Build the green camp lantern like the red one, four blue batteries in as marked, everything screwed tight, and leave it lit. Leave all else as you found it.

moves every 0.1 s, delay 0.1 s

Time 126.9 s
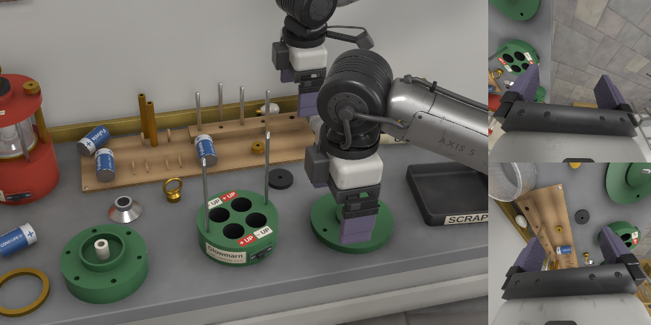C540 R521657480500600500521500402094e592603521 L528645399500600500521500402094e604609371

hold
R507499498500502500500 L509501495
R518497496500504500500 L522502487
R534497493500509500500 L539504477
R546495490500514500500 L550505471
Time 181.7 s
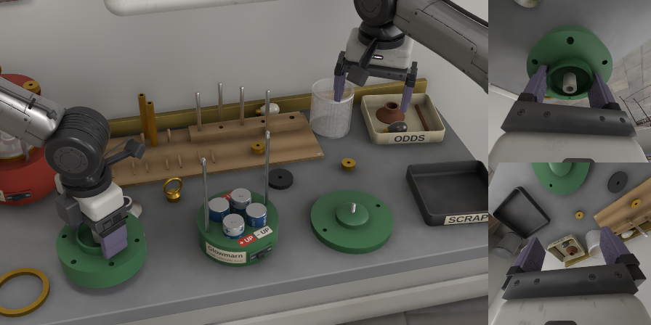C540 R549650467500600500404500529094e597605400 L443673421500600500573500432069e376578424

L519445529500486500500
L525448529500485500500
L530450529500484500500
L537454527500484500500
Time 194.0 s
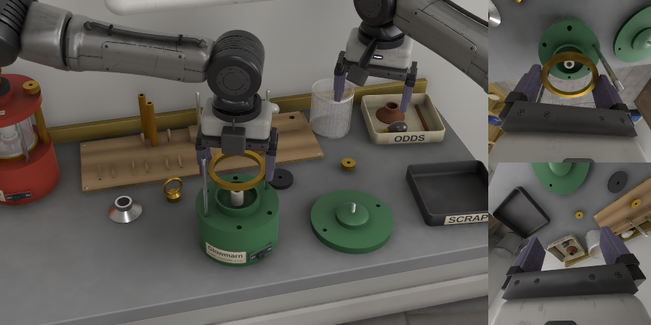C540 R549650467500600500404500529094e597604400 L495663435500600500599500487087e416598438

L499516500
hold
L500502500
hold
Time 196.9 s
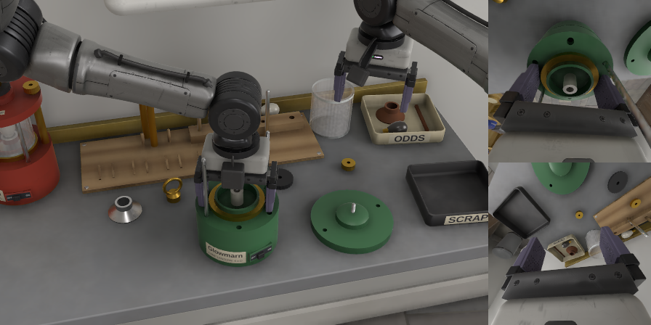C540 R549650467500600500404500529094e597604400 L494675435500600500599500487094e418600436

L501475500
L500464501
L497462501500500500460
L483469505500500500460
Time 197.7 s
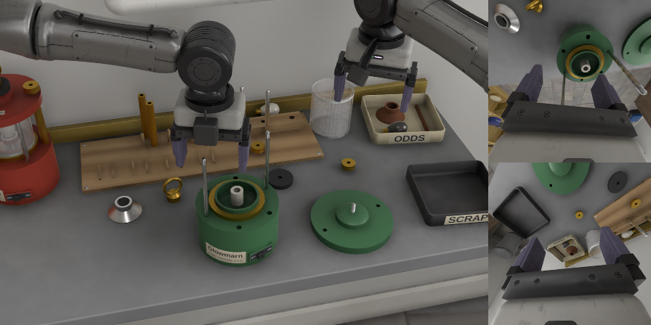C540 R549650467500600500404500529094e597604400 L480659440500600500599500487074e399590439

L447525516
L448526515
L450528515
L456534514
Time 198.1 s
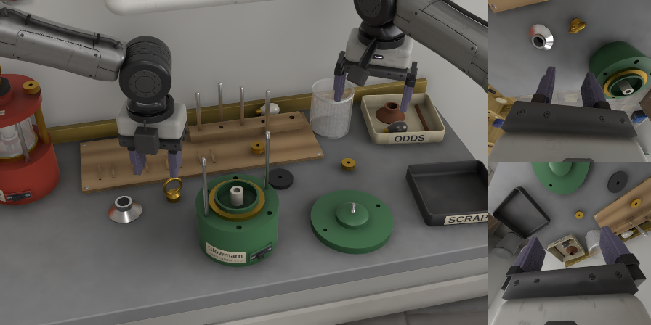C540 R549650467500600500404500529094e597604400 L458670447500600500599500487046e386583435

L465539512
L480536506
L493529502
L500516500
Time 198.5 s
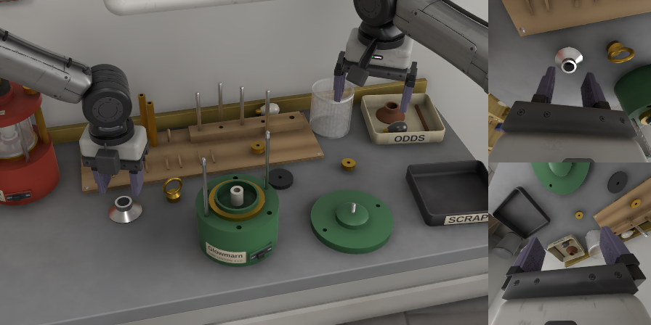C540 R549650467500600500404500529094e597604400 L445685451500600500599500487046e387585433

hold
hold
L499500500
L500502500
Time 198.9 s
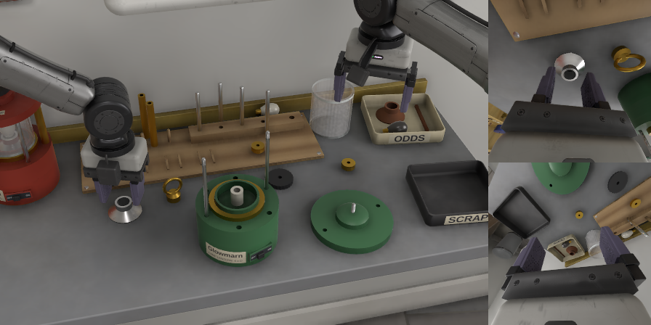C540 R549650467500600500404500529094e597604400 L445688451500600500599500487046e388586433

L500509500
L500514500
L500511499
hold
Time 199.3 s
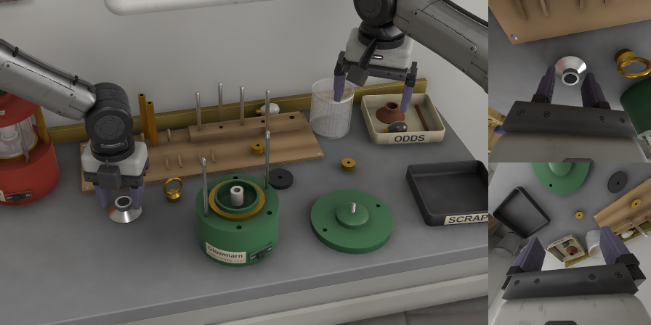C540 R549650467500600500404500529094e597604400 L445692451500600500599500487046e390588433

hold
L500500500500500500478
hold
hold
hold
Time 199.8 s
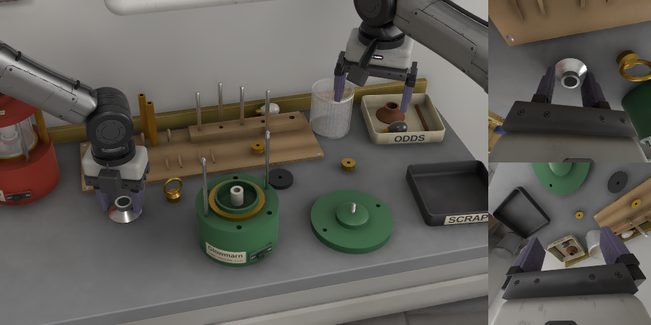C540 R549650467500600500404500529094e597604400 L445692451500600500599500487043e391588432

hold
hold
L500500500500500500493
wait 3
L501487500
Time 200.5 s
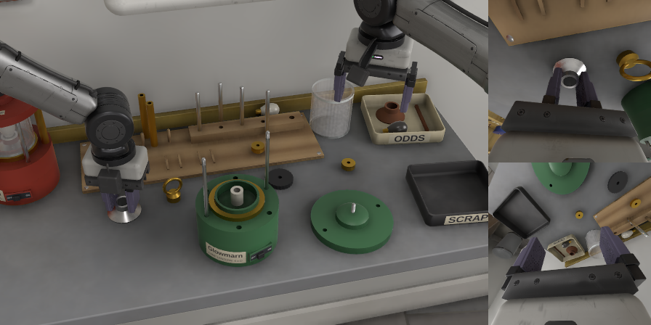C540 R549650467500600500404500529094e597604400 L445692451500600500599500487027e391588432

L503474502
L515465510
L530462517
L545464518
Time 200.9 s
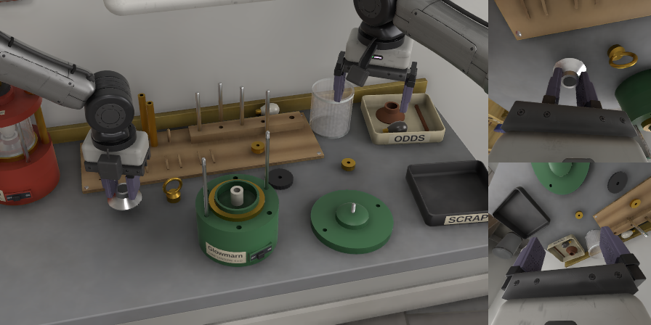C540 R549650467500600500404500529094e597604400 L449681453500600500599500487027e389584436

L550468513
L552470503
L552470493500499500500
L551471482
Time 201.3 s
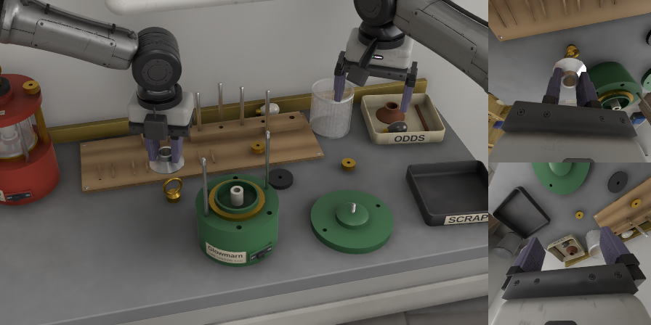C540 R549650467500600500404500529094e597604400 L471667457500600500599500487027e399586445

L547473473
L541477463
L534485458
L523501464
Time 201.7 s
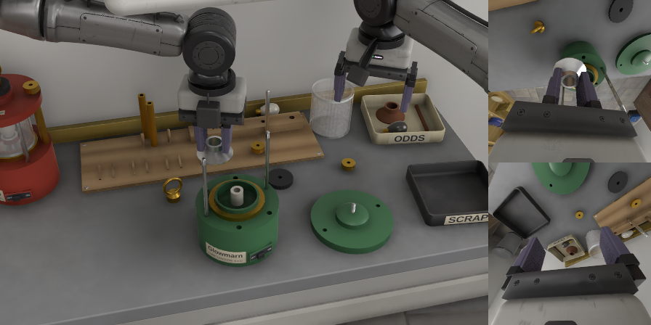C540 R549650467500600500404500529094e597604400 L489656444500600500599500487027e411592445

L512515476
L503520489
L500517497
L500509500
